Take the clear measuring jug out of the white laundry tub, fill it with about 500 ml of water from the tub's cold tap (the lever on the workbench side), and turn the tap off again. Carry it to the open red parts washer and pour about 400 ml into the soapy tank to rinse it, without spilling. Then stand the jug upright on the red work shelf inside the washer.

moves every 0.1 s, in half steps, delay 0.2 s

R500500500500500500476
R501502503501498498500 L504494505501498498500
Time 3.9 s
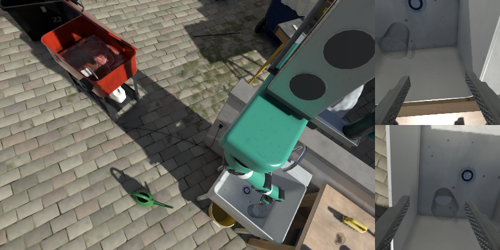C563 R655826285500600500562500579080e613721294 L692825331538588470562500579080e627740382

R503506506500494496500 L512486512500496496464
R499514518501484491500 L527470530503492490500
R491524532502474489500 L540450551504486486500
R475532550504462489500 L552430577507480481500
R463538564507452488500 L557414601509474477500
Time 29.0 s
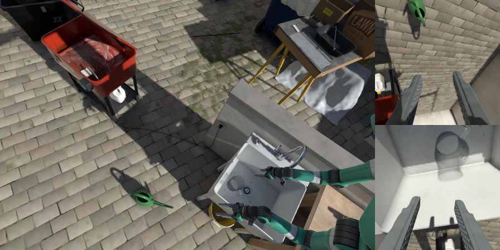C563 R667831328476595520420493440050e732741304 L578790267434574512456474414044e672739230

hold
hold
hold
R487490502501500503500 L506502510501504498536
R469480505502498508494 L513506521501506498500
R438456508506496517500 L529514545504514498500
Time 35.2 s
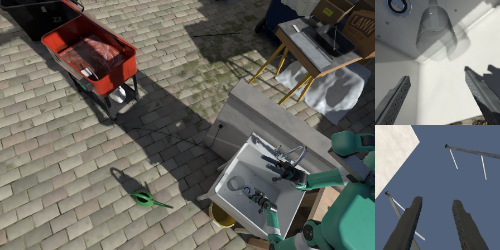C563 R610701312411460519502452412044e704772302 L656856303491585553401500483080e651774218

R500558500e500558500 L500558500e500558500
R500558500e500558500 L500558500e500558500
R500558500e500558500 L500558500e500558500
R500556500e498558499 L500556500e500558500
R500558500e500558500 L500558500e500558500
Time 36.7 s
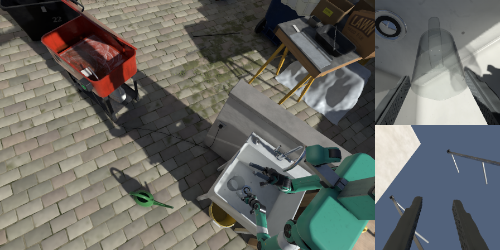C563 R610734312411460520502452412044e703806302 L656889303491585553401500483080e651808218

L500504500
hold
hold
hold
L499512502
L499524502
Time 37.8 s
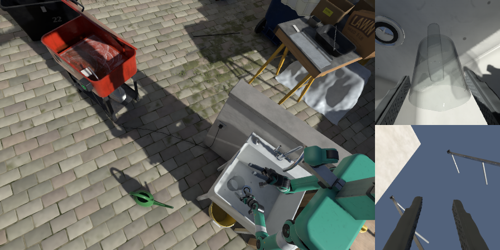C563 R610736312411460520502452412044e702809302 L656897304491585552401500483080e651812221

L497576512500500500460
L498564511500500500466
L499552509
L500538512
L501524514
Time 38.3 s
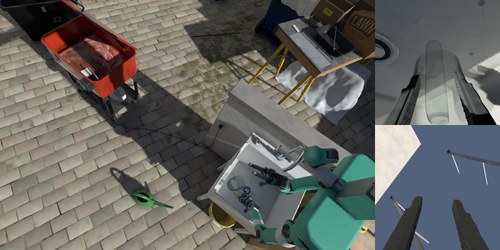C563 R610736312411460520502452412044e702809302 L656913306491585553401499484042e654814234

L500512516
L499506513
hold
hold
hold
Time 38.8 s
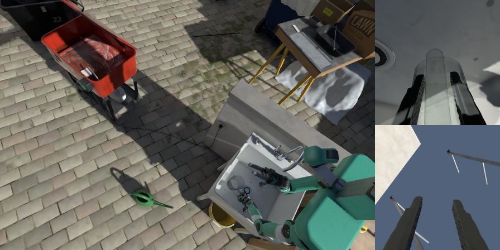C563 R610736312411460520502452412044e702809302 L656918309491585552401500484036e656815243

L499500502500500500464
hold
hold
L500500500
hold
hold
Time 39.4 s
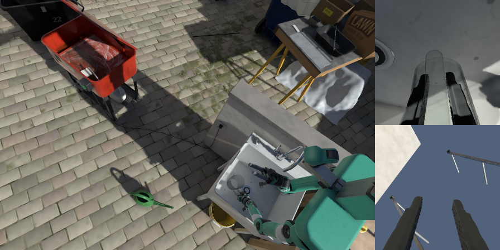C563 R610736312411460520502452412044e702809302 L655918310491585552401500484022e656814244

L500498500
L500492500
L502484501
L506466506
L516450512500502500500
L534434525500506500500
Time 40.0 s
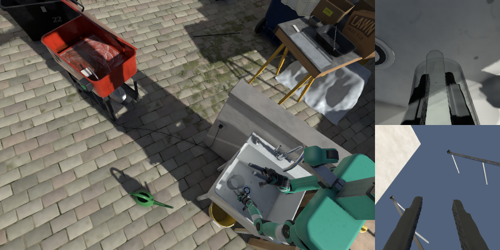C563 R610736312411460519502452412044e702809302 L656917309491585552401500484022e656815242

L552426537500508500500
L566420546503510499500
L573420550503510499500
L573422550501510498500
L568426549501510498500
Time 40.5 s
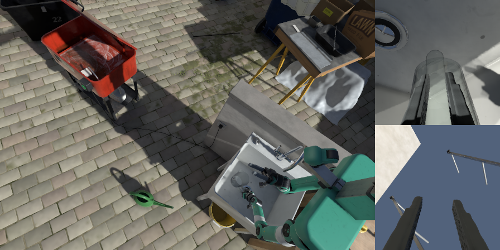C563 R610736312411460519502452412044e702809302 L662905314492585552401499487022e655814236

L556440540501508498500
L540456530
L523476516500504500500
L511488509
hold
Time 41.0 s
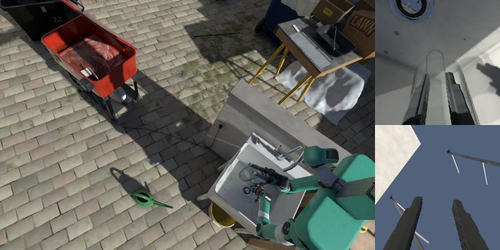C563 R610736312411460520502452412044e702809302 L675892323496585552400500493022e655815239

hold
hold
L500498500503500499500
R500494500 L500492500
R500484500e500484500 L500482500e499484497
R500468500e500468500 L500468500e500468500
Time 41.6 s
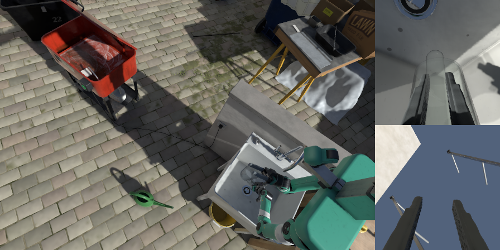C563 R610736312411460520502452412044e702809302 L676890324497585552400500494022e656815240

R500454500e502452501 L499454502e502452501
R500442500e496444500 L500440500e500446500
R500432500e491440499 L500430500e498444496
R500434500e491440499 L500432500e499444497
R500438500e496442500 L500438500e498444499
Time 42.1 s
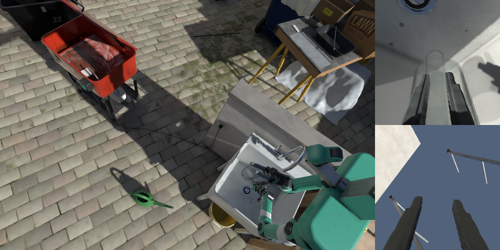C563 R610729312411460520502452412044e702803302 L676884324497585553400500494022e656809240

R500442500e498444499 L500442500e500444500
R500442500e498444499 L500442500e500444500
R500444500e500444500 L500444500e500444500
R500444500e500444500 L500444500e500444500
R500444500e502444501 L500444500e500444500
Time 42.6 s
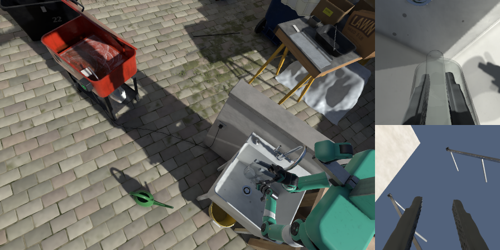C563 R610717312411460520502452412044e701791302 L676871324497585553400500494022e655798239

R500444500e502444501 L500442500e500442500
R500444500e502444501 L500444500e500442500
R500444500e502444501 L500442500e500442500
R500444500e502444501 L500444500e500442500
R500444500e502442501 L499442502e500442500
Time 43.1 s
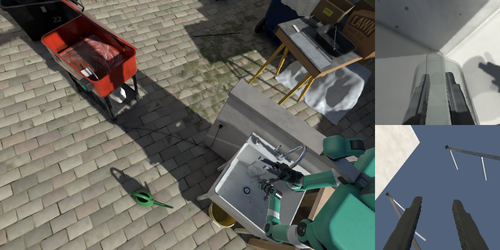C563 R610706312411460519502452412044e701780302 L676860324497585553400500494022e655786239

R500444500e502442501 L499442502e500442500
R500448500e504444500 L499446502e501442503
R500456500e511448502 L500454500e502444504
R500470500e509462501 L500468500e502458504
hold
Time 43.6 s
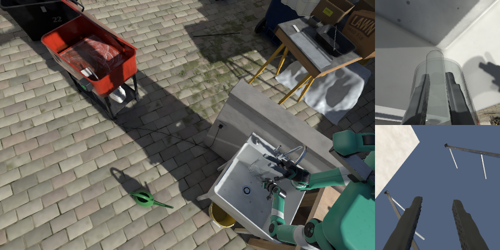C563 R610695312411460520502452412044e701768302 L676849324497585553400500494022e655775240

hold
hold
hold
B499502498
R500498500 B493511491
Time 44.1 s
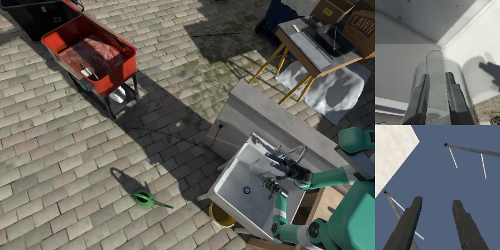C563 R610691312411460520502452412044e703764302 L676845324497585553400500494022e656770240

B484525481
B475538471
B472544467
B474541469
B480530477
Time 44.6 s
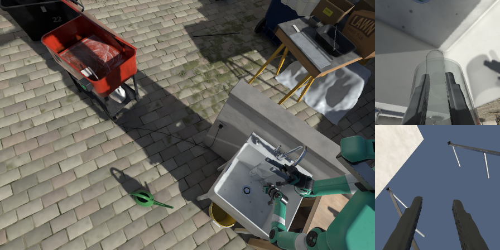C563 R608691305412460525497452412044e701764292 L675845313500585553400500500022e651770232

B490515488
hold
hold
hold
hold
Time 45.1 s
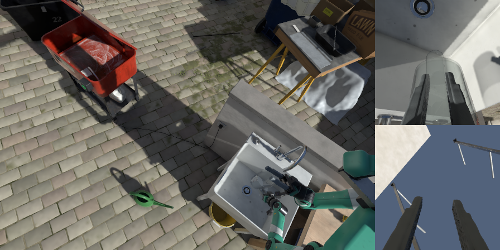C563 R606691298413460530492452413044e697764277 L674845302503585553400500505022e644770220

hold
R505506515498502499500 L507498504
R510512534497506498500 L518494508500502500500
R521526568494512494500 L536490518500504500500
R531536597493516491500 L553486529500508500500
R541546619490520489500 L570482539500510500500
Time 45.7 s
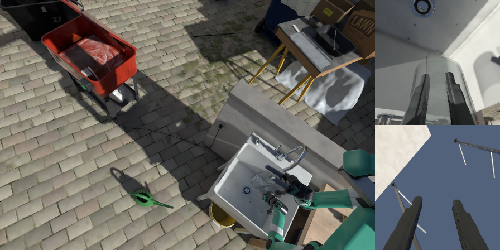C563 R607691300413460531491452413044e698764278 L675845303503585553400500505022e644770222

R550550629489522491500 L583476544501510498500
R559554629487524490500 L583476544501510498500
R566556629484524491500 L576478540501510498500
R574556627484526491500 L558484532
R581556624483526493500 L542488523502506501500
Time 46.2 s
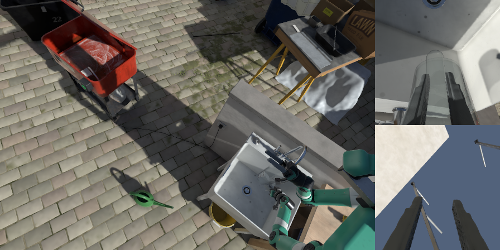C563 R614700321416468543478447418044e705766283 L688842310506585552401500511022e651769231

R587556616482526494500 L523492511
R593556610481526493500
R599556604480526495500
R604556600480526495500
R608556593479526500500
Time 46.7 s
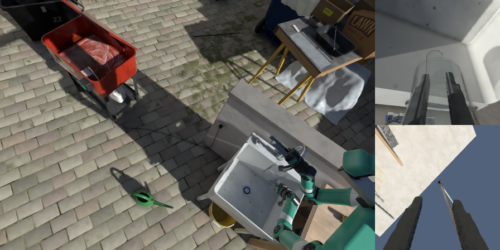C563 R630711345423478560462440429044e714768285 L696839314508585552401500515022e656767236

R613558587479526500500
R619558579476526502500
R624560573476528502500
R627560565474528505500
R630560560475528506500
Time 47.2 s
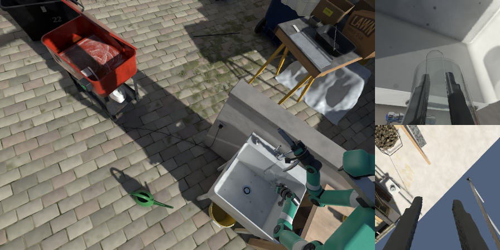C563 R651722364434488574451432445044e722769282 L696839314508585552401500515022e656767236

R633562550473528510500
R635564542472528512500
R636566533470530515500
R635566526471530518500
R634568516469532521500
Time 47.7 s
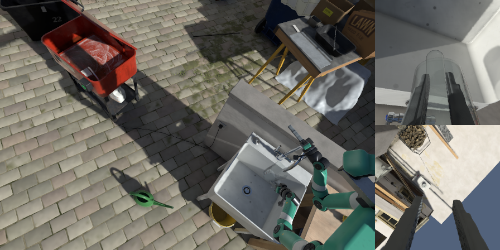C563 R676734375448499586447422467044e727770276 L696839314508585552401500515022e656767236

R634572509469532526500
R633576499468534530500
R632578492468534535500
R626580483468534539500
R621582476469536545500
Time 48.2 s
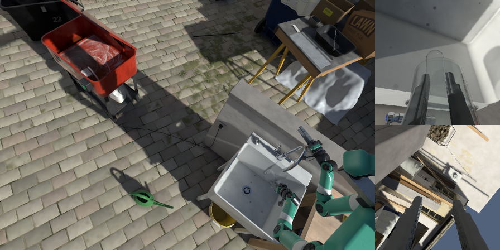C563 R703748379465512593455411495044e727769268 L696839314508585552401500515022e656767236

R610584470469536549500
R602584465470536552500
R590584460472536556500
R580584459473536558500
R567584456475536559500
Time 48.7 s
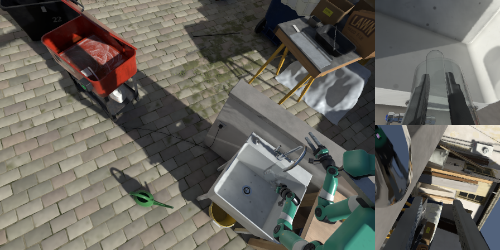C563 R726763374482524595486403522044e723768260 L696839314508585552401500515022e656767236

R558582455477536559500
R550580455479534560500
R541578454481534561500
R532576456483534562500
R525574457485534561500
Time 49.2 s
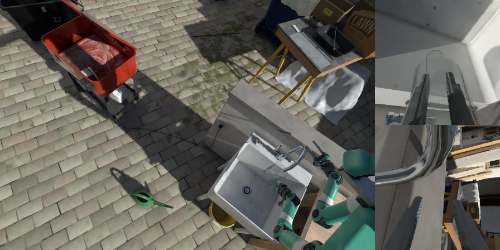C563 R740780366492535593530412536044e716766256 L696839314508585552401500515022e656767236

R518572457486534559500
R514572457486532559500
R508570458486532559500
R504570458487534562500
R501568459489534563500
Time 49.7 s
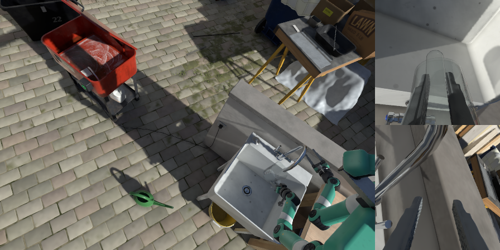C563 R745794357496543590571437533044e709764254 L696839314508585552401500515022e656767236

R496568459489536563500
R492566458490536561500
R490562462491536559500
R487558467491532555500
R487550479493528547500
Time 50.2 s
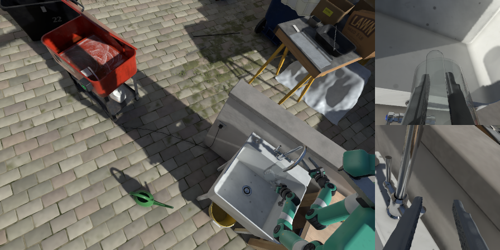C563 R745808349497549587596476516044e704763255 L696839314508585552401500515022e656767236

R490538489495518532500
R494524499498510520500
R496512502498504508500
hold
hold
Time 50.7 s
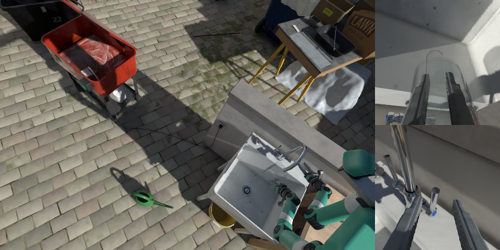C563 R743817345497552586600506500044e703763255 L696839314508585552401500515022e656767236

hold
hold
R499504506
R497508512
R495516525
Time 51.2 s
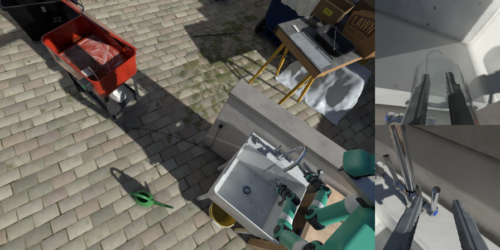C563 R743818345497552585600507499044e703763255 L696839314508585552401500515022e656767236

R494522534
R494526543
R496528546
R497526545
R498524538
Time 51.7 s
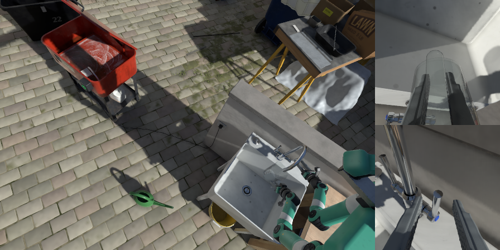C563 R742822351497552585600507499044e709764254 L696839314508585552401500515022e656767236

R499518530
R500512521500500500494
hold
R500502504500500500494
R499502502500500500494
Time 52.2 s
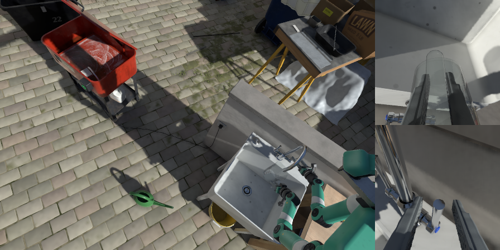C563 R741826358497552585600507499038e716766257 L696839314508585552401500515022e656767236

hold
R500500500500500500494
hold
R500500500500500500494
R500500500
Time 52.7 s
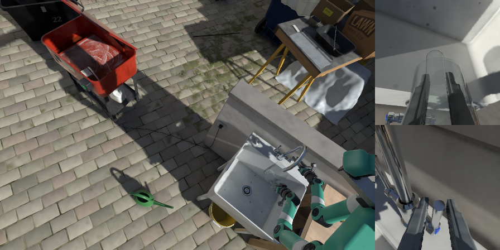C563 R741826358497552585600507499026e717767257 L696839314508585552401500515022e656767236

R500500500500500500494
hold
R500500500500500500495
hold
hold
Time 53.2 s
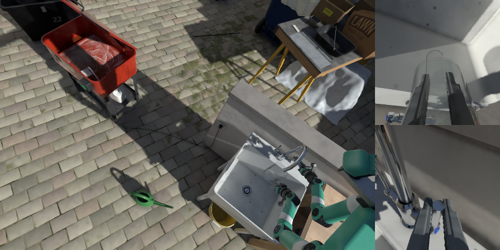C563 R741826358497552585600507499013e717767258 L696839314508585552401500515022e656767236

R498500499500498496500
R492502490501490482500
R482504480502476464500
R471508467503460439500
R464514458503444420500
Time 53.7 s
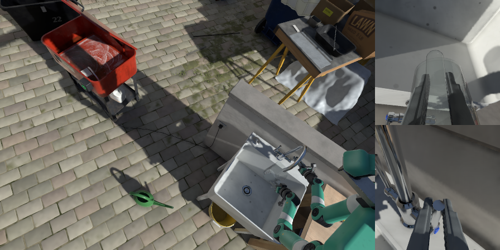C563 R741826358497552586600504501014e716767258 L696839314508585552401500515022e656767236

R464522458503436404500
R466526464504432398504
R472528469506430395500 L499500502
R476528474508430391504
R481530477508430391504
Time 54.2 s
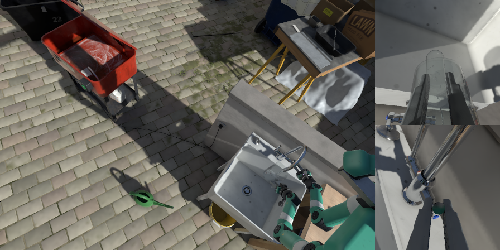C563 R735829350493551586580452535014e713765253 L696839314508585552401500515022e656767236

R484532479509432394500
R487530483510442408500
R490524489507454428500
R492518493504470454500
hold
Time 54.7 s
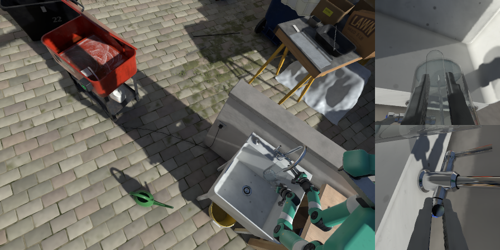C563 R732834346490551585511415552013e712765253 L696840314508585552401500515022e656767236

R498504499
hold
hold
hold
hold
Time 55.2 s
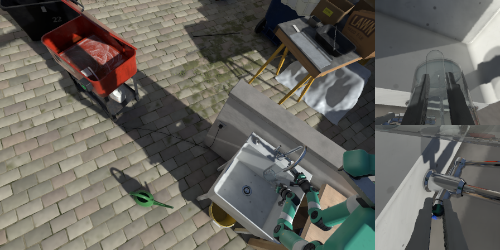C563 R731836346490552585493415551013e712765254 L696840314508585552401500515022e656767236

hold
hold
hold
hold
hold
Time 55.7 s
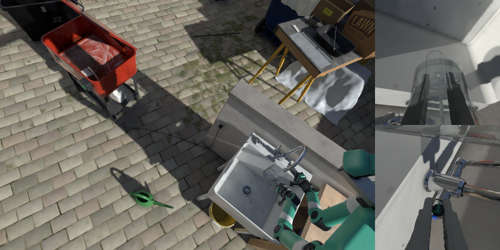C563 R731836346490552585493415551013e712765254 L696840314508585552401500515022e656767236

hold
hold
hold
hold
hold
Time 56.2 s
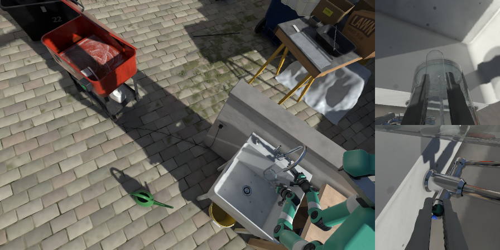C563 R731836346490552585493415551013e712765254 L696840314508585552401500515022e656767236

hold
hold
hold
hold
hold
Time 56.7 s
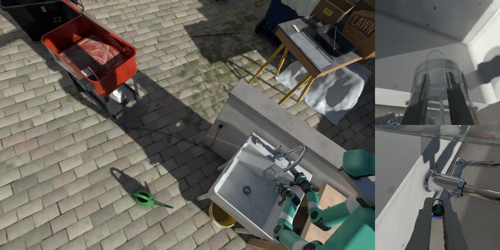C563 R731836346490552585493415551013e712765254 L696840314508585552401500515022e656767237

hold
hold
hold
hold
hold
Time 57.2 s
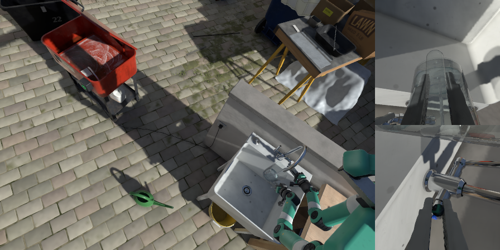C563 R731836346490552585493415551013e712765254 L696840314508585552401500515022e656767237

hold
hold
hold
hold
hold
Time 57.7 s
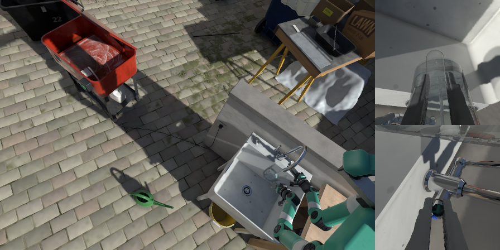C563 R731836346490552585493415551013e712765254 L696840314508585552401500515022e656767237

hold
hold
hold
hold
hold
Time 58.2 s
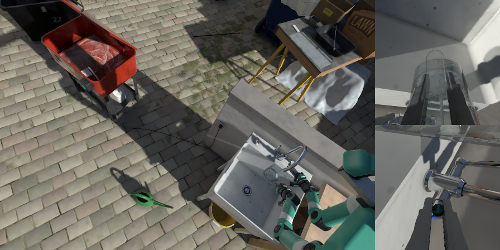C563 R731836346490552585493415551013e712765254 L696840314508585552401500515022e656767237

hold
hold
hold
hold
hold
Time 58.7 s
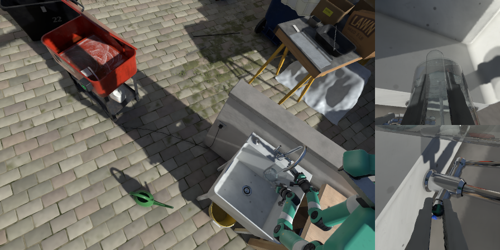C563 R731836346490552585493415551013e712765254 L696840314508585552401500515022e656767237

hold
hold
hold
hold
hold
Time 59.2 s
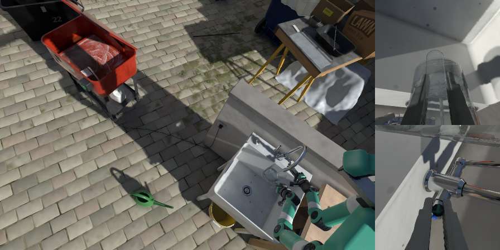C563 R731836346490552585493415551013e712765254 L696840314508585552401500515022e656767237

hold
hold
hold
hold
hold
